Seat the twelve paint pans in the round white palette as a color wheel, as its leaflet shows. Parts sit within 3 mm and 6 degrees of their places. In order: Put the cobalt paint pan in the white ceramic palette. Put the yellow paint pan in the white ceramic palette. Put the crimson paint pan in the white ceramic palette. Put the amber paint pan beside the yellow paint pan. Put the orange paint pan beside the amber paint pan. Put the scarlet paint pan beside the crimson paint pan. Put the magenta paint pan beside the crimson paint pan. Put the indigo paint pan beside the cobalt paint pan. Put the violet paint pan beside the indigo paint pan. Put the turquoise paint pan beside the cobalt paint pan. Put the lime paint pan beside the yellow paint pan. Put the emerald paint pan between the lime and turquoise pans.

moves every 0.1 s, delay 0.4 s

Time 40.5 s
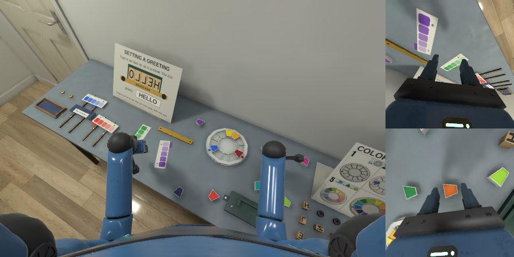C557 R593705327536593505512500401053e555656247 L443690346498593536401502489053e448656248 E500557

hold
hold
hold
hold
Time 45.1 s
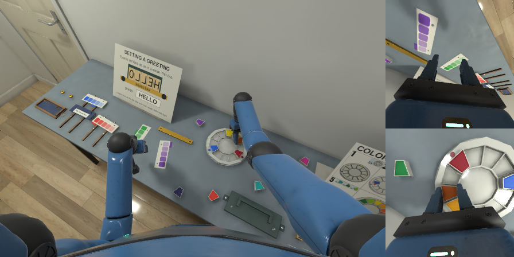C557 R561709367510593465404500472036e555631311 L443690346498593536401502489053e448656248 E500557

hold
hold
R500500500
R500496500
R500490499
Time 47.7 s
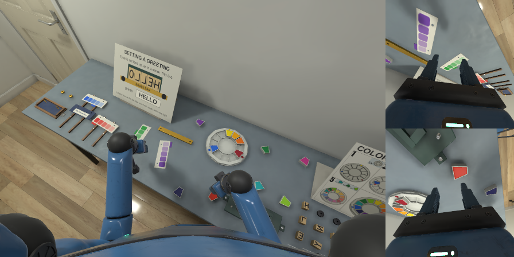C557 R525701305482596523422500438053e570649219 L443690346498593536401503489053e448656248 E500557

hold
hold
R500501500
R500504501
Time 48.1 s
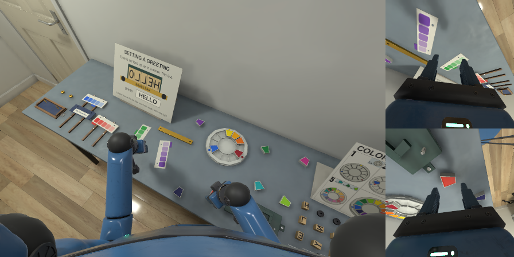C557 R523703302480595524423500436053e572649217 L443690346498593536401502489053e448656247 E500557

R499510502
R498514501
R499515500
R500514500500500501473
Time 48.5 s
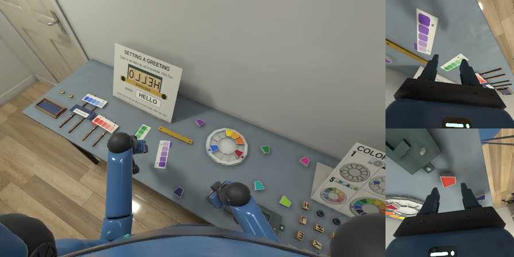C557 R523704302480595524423500436053e572649217 L443690346498593536401502489053e448656248 E500557

R500511500
R500506500
R500502500
hold
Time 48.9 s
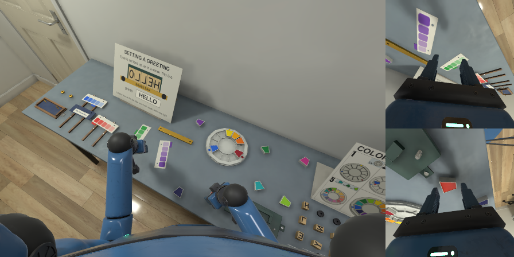C557 R522711302479595524423499436053e572649218 L443690346498593536401502489053e448656248 E500557

hold
hold
hold
hold
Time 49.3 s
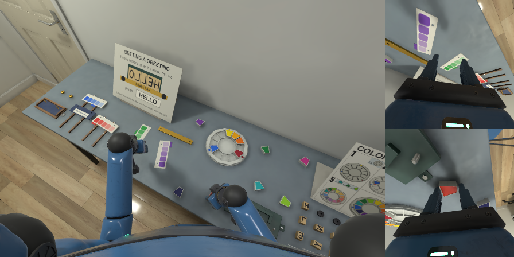C557 R522712302479595524423499436036e572649217 L443690346498593536401502489053e448656248 E500557

R500496500
R500489501
R502478502500501499500
R504470506500503499500
R512472518501509499500
R520479532501515499500
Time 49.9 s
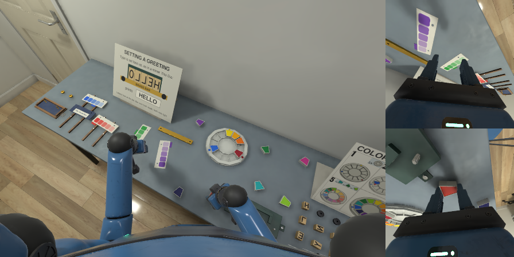C557 R522709302479595524423499436036e572649217 L443690346498593536401502489053e448656248 E500557

R529488544501520499500
R535496553501524499500
R537500556500526500500
R537500556500526501500
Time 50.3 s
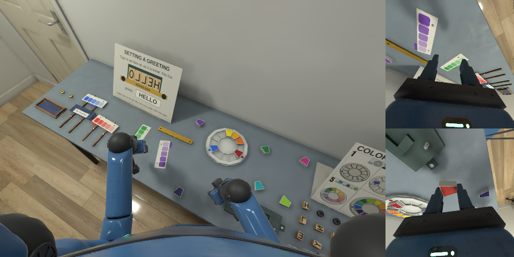C557 R528698311483595527415501447036e567651221 L443690346498593536401502489053e448656248 E500557

R537502555500526501500
R537505554499526501500
R534510549500523500500
R528514542500520499500
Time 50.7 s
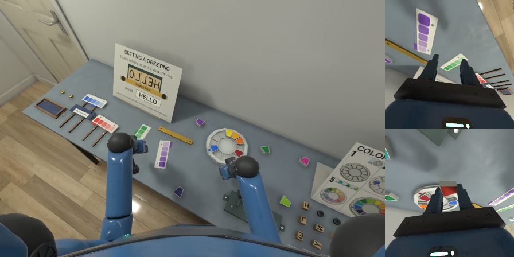C557 R543697334494595532402500482036e557655237 L443690346498593536401503489053e448656247 E500557

R518512528501513499500
R509507514501507499500
R503504504
R500501500
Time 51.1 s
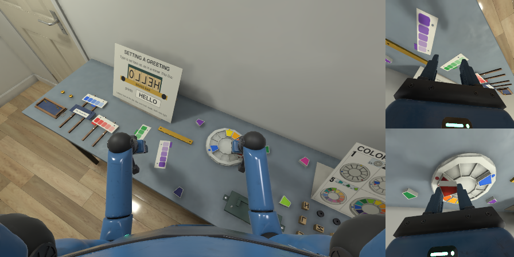C557 R557700353503595531401499514036e556655258 L443690346498593536401502489053e448656247 E500557

hold
hold
R500503502
R500506503
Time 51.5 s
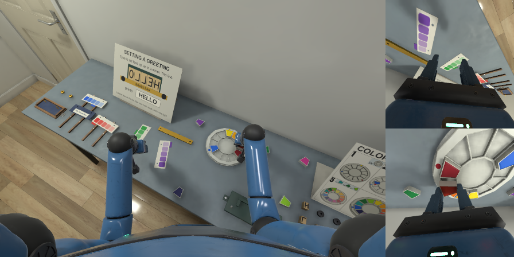C557 R561703359507595531403500523036e556655261 L443690346498593536401502489053e448656247 E500557

R500507502
R500508500
R500508500
R500507501
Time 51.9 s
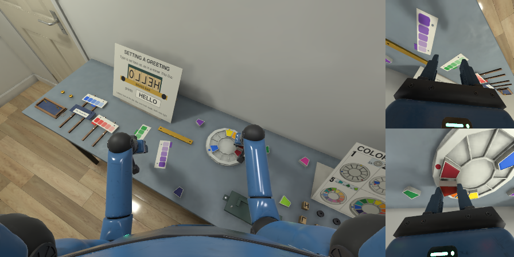C557 R561705360507595531403500523036e556655262 L443690346498593536401502489053e448656247 E500557

R500504500
R500504499
hold
R500502500
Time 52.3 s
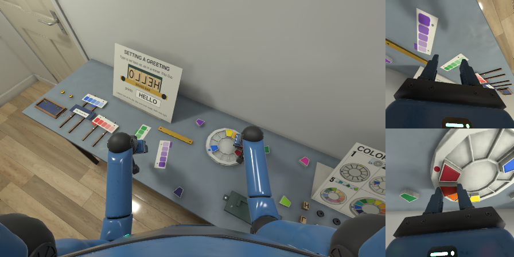C557 R561708360507595531403500523036e556655262 L443690346498593536401502489053e448656248 E500557

hold
hold
R500502500499500500517
hold
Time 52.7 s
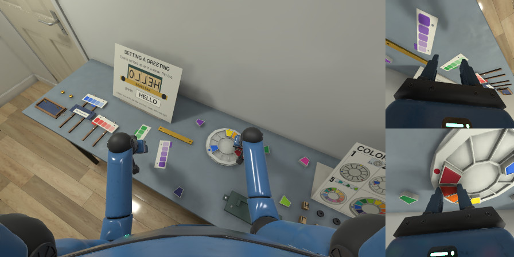C557 R561709360507595532403499523036e556655262 L443690346498593536401503489053e448656248 E500557

hold
hold
hold
R500501501
R500498501
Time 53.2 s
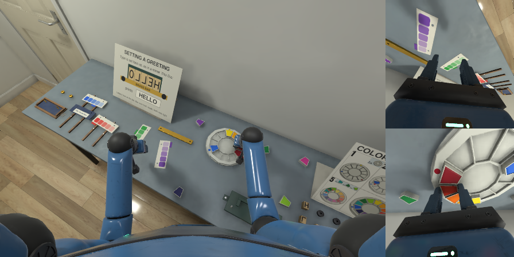C557 R561709360507595531403499523053e556655262 L443690346498593536401502489053e448656248 E500557

R500494501
R501485500
R503474499500499499500
R512473497498496498500
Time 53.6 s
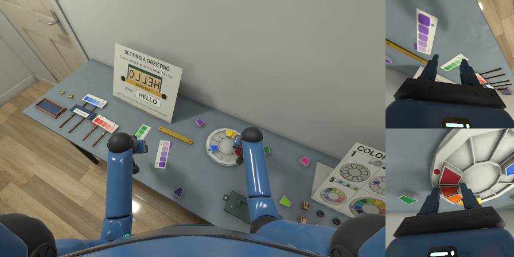C557 R561708360507595531403500523053e556655262 L443690346498593536401502489053e448656248 E500557

R526481494496491497500
R541490491496486495500
R552496490497483493500
R559499489498481491500
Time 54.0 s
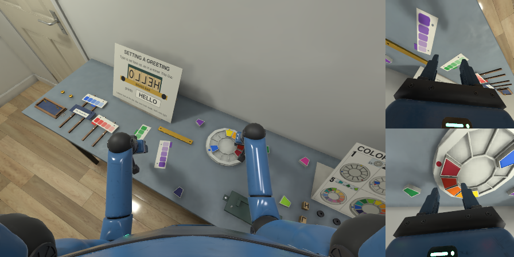C557 R563700360508595530402501520053e556654263 L443690346498593536401503489053e448656248 E500557

R561500489499480490500
R561500488496480490500
R561500487492480489500
R561502486484480489500
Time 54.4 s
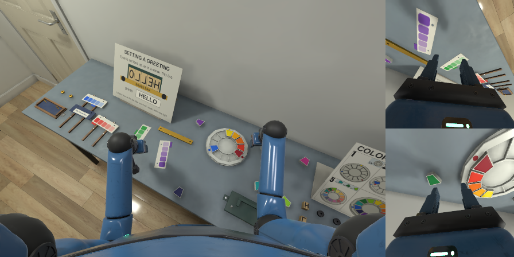C557 R585697356510595528401512495053e559654263 L443690346498593536401503489053e448656247 E500557

R562504483475481490500
R558506483470483493500
R549510484467486495500
R538510487470490496500
